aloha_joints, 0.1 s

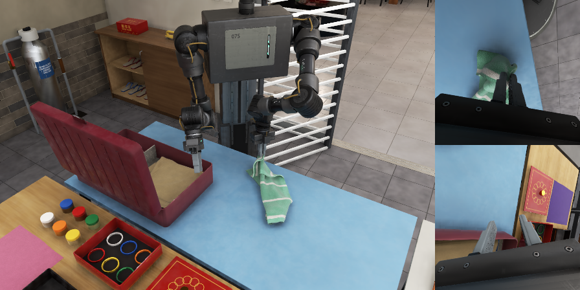R joints 0 -9 12 132 -5 -97 -85, 463 -284 249, 56 0 -83, 80 -26 54, 44. L joints 65 -12 -133 117 -71 -42 57, 217 47 92, 9 -2 -100, -25 97 -4, 7. Torso joints 937. Base. Camera 1505 -364 1104, -80 12 -58, 17 98 -3
[1.140, -0.213, -2.317, 2.040, -1.234, -0.740, 1.002, 0.06, 0.000, -0.153, 0.211, 2.302, -0.079, -1.693, -1.485, 0.40, 0.937, 0.000, 0.000, 0.000]

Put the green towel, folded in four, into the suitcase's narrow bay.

[1.146, -0.214, -2.314, 2.044, -1.237, -0.735, 1.006, 0.21, 0.001, -0.153, 0.211, 2.302, -0.079, -1.693, -1.486, 0.40, 0.937, 0.000, 0.000, 0.000]
